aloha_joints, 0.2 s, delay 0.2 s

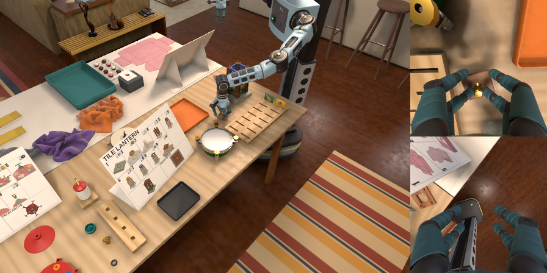R joints 89 81 -76 124 -83 100 -28, 380 -313 278, 1 0 -100, -30 -95 0, 54, tips 19 -36 132, 19 34 132, -19 35 132, -19 -34 131. L joints 67 39 -79 48 -101 75 -52, 580 370 43, 0 0 -100, 49 -87 0, 33, tips 19 25 131, 19 -25 131, -19 -14 129, -19 14 129. Torso joints 747. Base. Camera 979 1539 1157, -17 -67 -72, -97 26 -1
[1.162, 0.676, -1.376, 0.830, -1.767, 1.308, -0.913, 0.30, 0.019, 0.025, 0.131, 0.019, -0.025, 0.131, -0.019, -0.014, 0.129, -0.019, 0.014, 0.129, 1.549, 1.405, -1.329, 2.170, -1.452, 1.747, -0.487, 0.49, 0.019, -0.036, 0.132, 0.019, 0.034, 0.132, -0.019, 0.035, 0.132, -0.019, -0.034, 0.131, 0.747, 0.000, 0.000, 0.000]

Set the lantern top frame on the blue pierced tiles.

[1.300, 0.806, -1.347, 1.170, -1.751, 1.518, -0.775, 0.30, 0.019, 0.025, 0.131, 0.019, -0.025, 0.131, -0.019, 0.002, 0.121, -0.019, -0.002, 0.121, 1.584, 1.254, -1.295, 2.155, -1.409, 1.803, -0.368, 1.00, 0.019, -0.066, 0.132, 0.019, 0.066, 0.132, -0.019, 0.067, 0.132, -0.019, -0.066, 0.131, 0.747, 0.000, 0.000, 0.000]
